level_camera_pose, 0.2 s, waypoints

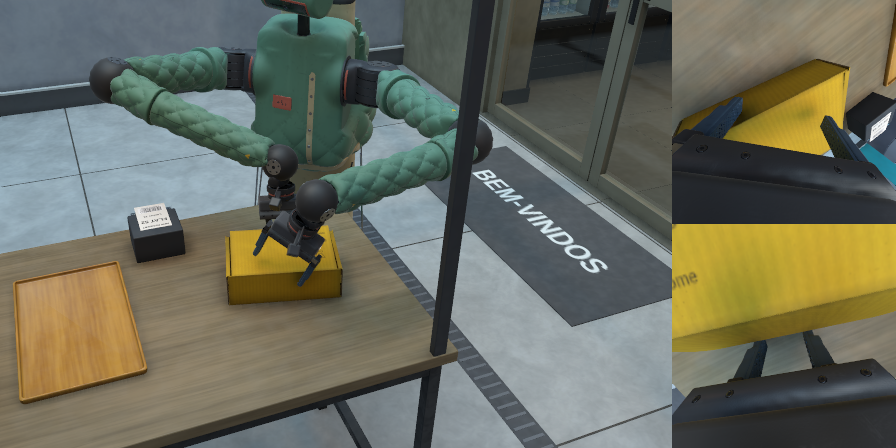R -111 1010 1488, 3 98 -20, -99 0 -14, 50. L -105 942 1299, -39 91 16, -84 -42 35, 110. Base. Camera 1036, 1 54 84, 100 -2 0
R472753622503598480401500486050 L474736575461591516416458535110 B500500500

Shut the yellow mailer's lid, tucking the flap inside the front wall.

R473749620503598480401500486050 L474734575461591516416458534110
